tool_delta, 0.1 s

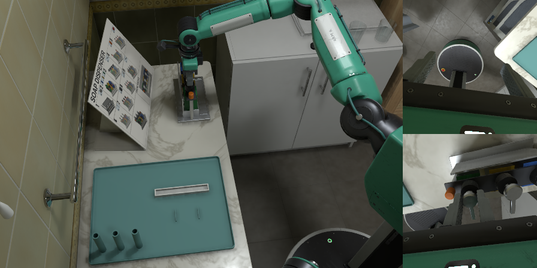R -43 991 1004, -2 100 1, -10 -1 99, 24. L 143 814 173, 0 100 0, -57 0 83, 110. Base. Camera 1175, 0 79 61, 100 0 0

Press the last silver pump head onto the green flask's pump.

R499499511500499500490 L500501500500500500500 B500500500
